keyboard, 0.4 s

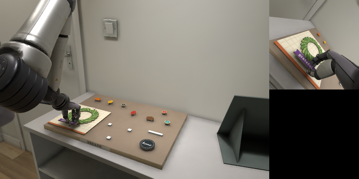R -258 442 716, 0 100 0, 44 0 90, 12, tips 13 27 104, 20 51 105, 5 51 105, -8 35 47. Base. Camera 495, 0 38 92, 100 0 0

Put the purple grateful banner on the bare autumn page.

> d1 x12
